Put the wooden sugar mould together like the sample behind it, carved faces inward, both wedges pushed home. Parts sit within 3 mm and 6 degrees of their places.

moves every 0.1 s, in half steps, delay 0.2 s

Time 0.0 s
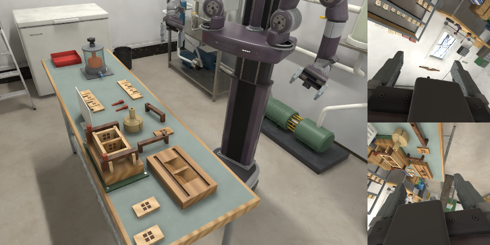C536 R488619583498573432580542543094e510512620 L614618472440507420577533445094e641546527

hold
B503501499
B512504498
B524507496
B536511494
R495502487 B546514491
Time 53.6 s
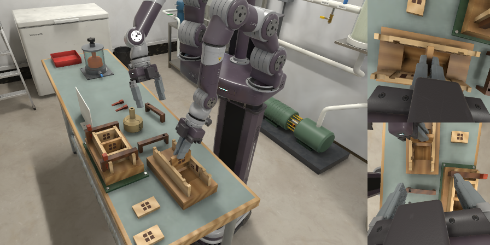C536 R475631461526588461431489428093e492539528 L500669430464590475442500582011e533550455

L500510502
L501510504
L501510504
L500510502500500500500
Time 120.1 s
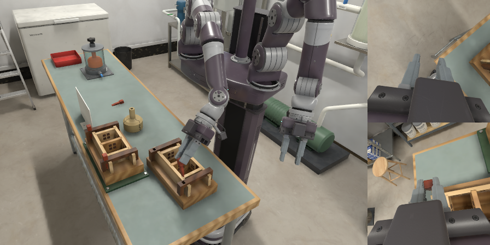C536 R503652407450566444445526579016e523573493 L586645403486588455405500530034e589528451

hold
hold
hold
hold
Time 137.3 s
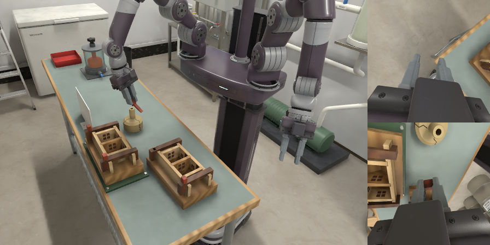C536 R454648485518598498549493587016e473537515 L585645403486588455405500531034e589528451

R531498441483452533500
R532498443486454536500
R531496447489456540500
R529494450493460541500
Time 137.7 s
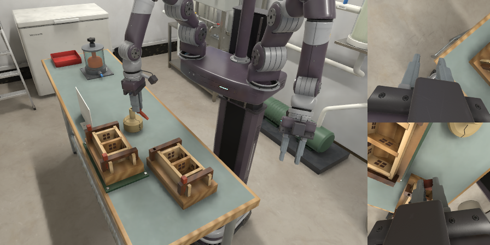C536 R461648472497599490516510598016e484535511 L586645403486588455405500531034e589528451

R528494454497462538500
R527496457499464539500
R526496455500464543500
R527492450503462545500
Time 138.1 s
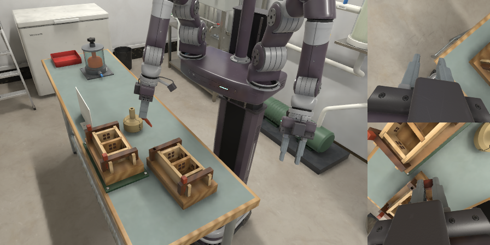C536 R466648463476596484488513598016e495535505 L586645403486588455405500531034e589528451

R529490450505464546500
R530490452509466547500
R529492450512466549500
R528502454513468546500
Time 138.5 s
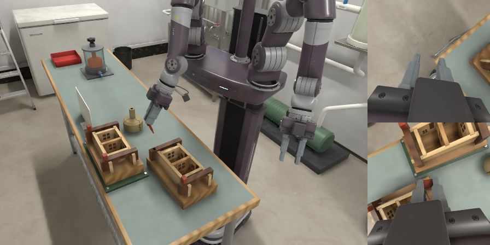C536 R472647452451584478460501592016e507540498 L586645403486588455405500531034e589528451

R524524463512476540500
R517540475509484531500
R508542490506490515500
R502530500
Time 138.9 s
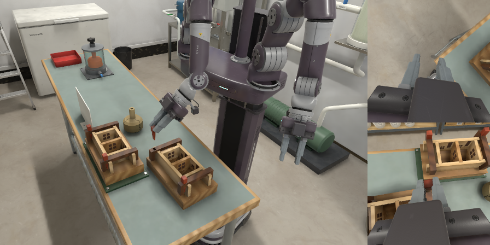C536 R478651442431567473446476580016e517552489 L586645403486588455405500531034e589528451

R499514504
hold
hold
hold
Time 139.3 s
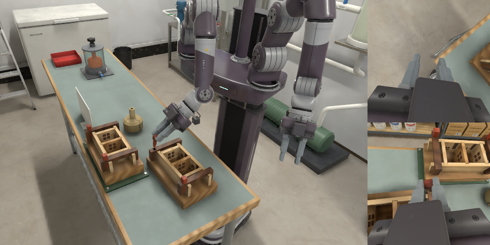C536 R479655442430566473445474579016e518555487 L585645403486588455405500531034e589528451

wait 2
R499498504
hold
R499498504
hold
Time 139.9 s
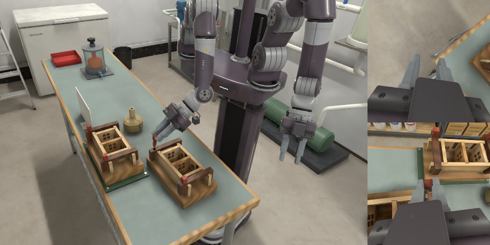C536 R479655442430566473445474579016e518555487 L586645403486588455405500531034e589528451

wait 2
R501502506500502500500
R504506507500504502500
R506508507
R503508505500502500500
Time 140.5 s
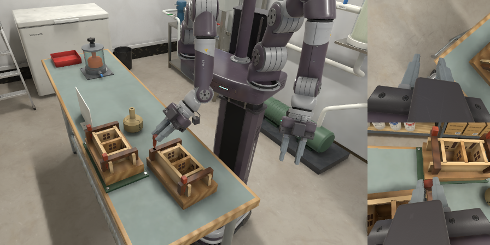C536 R479656443429566474446474580016e518556487 L586645403486588455405500531034e589528451

R501510506
R501508504498500499500
R502504500495500497500
R500502502490500494500
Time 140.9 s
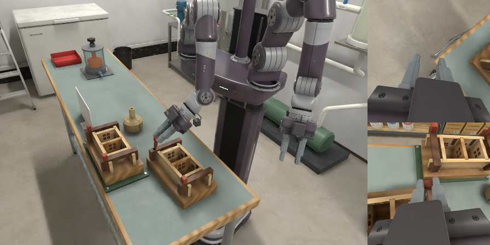C536 R479658443429566474447474580016e519558486 L586645403486588455405500531034e589528451

R499504504487500491500
R498504507485500489500
R496506507485500487500
R496508507487500487500
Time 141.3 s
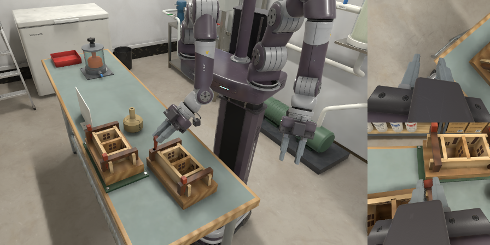C536 R479658444432566469446482582016e517556487 L586645403486588455405500531034e589528451

R496512507487500489500
R496514507489500488500
R496516509489500488500
R496520507493500489500
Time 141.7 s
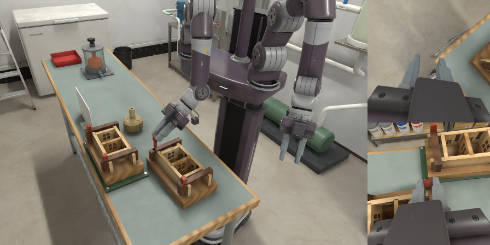C536 R478658445436566462445495583016e515555488 L586645404486588455405500531034e589528451

R498500499504500501500
R499500496
hold
hold
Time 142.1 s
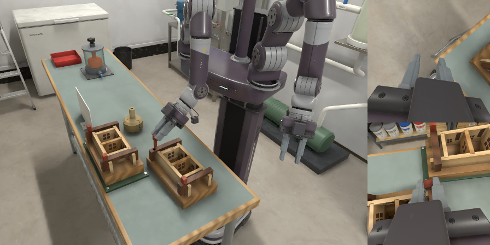C536 R478658444436566462445495584016e515555488 L586645403486588455405500531034e589529451

hold
hold
hold
R500498500502500501500
